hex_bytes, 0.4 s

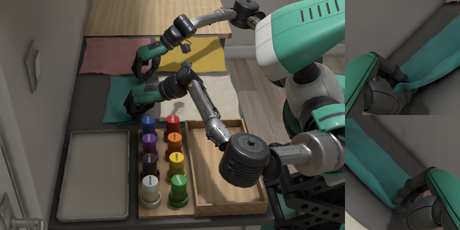R -85 843 1248, -20 98 -5, -95 -21 -24, 0, tips 16 45 121, 23 57 125, 6 55 124, -10 42 58, -22 40 53. L -97 839 1052, -30 95 6, 93 31 -18, 0, tips 17 -44 122, 24 -57 125, 6 -55 124, -10 -42 59, -22 -41 53. Base. Camera 863, 1 63 78, 100 -1 0

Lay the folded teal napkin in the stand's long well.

80A7D37EF800800800C287FB78581380485C80680085A8058027FA8268067F783B80F8417E2800800800C4B7F388A80F80379F8038027A580B80180A8357FA809820800800800
